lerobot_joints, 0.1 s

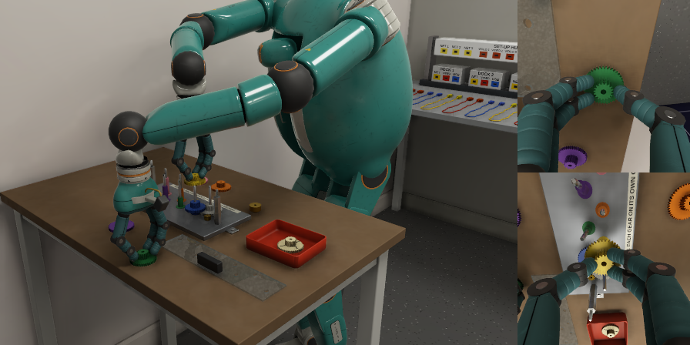R joints 98 1 -80 56 87 -82 -130, 437 166 98, -1 0 -100, -91 -41 1, 10, tips 0 -16 146, 12 12 147, -12 11 146. L joints 71 44 -59 46 -104 80 38, 598 339 23, -1 0 -100, 91 41 -1, 22, tips 0 20 145, 12 -19 147, -12 -18 146. Torso joints 472. Base. Camera 741 1223 506, -38 -86 -35, -92 40 0
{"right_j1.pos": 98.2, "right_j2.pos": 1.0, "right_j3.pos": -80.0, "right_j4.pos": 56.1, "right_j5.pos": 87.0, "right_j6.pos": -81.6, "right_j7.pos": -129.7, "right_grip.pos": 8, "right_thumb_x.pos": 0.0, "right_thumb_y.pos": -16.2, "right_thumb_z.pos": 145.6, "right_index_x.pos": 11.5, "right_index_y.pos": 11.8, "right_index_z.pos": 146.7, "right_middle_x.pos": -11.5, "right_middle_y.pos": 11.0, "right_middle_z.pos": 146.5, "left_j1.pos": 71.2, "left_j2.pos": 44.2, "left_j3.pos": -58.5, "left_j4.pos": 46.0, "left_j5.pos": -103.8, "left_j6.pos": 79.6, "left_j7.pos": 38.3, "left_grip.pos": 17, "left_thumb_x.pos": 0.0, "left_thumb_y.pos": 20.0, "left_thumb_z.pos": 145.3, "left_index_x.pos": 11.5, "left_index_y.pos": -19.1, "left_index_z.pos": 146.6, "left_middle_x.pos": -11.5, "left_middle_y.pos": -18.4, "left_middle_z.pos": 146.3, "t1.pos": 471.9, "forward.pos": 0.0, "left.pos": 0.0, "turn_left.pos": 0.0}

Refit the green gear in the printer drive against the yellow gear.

{"right_j1.pos": 97.5, "right_j2.pos": 0.5, "right_j3.pos": -80.4, "right_j4.pos": 55.4, "right_j5.pos": 86.5, "right_j6.pos": -81.0, "right_j7.pos": -130.0, "right_grip.pos": 0, "right_thumb_x.pos": 0.0, "right_thumb_y.pos": -9.2, "right_thumb_z.pos": 143.5, "right_index_x.pos": 11.5, "right_index_y.pos": 6.0, "right_index_z.pos": 144.4, "right_middle_x.pos": -11.5, "right_middle_y.pos": 6.1, "right_middle_z.pos": 144.6, "left_j1.pos": 71.2, "left_j2.pos": 44.2, "left_j3.pos": -58.5, "left_j4.pos": 46.0, "left_j5.pos": -103.8, "left_j6.pos": 79.7, "left_j7.pos": 38.2, "left_grip.pos": 17, "left_thumb_x.pos": 0.0, "left_thumb_y.pos": 19.5, "left_thumb_z.pos": 145.4, "left_index_x.pos": 11.5, "left_index_y.pos": -19.5, "left_index_z.pos": 146.2, "left_middle_x.pos": -11.5, "left_middle_y.pos": -18.8, "left_middle_z.pos": 146.1, "t1.pos": 471.9, "forward.pos": 0.0, "left.pos": 0.0, "turn_left.pos": 0.0}
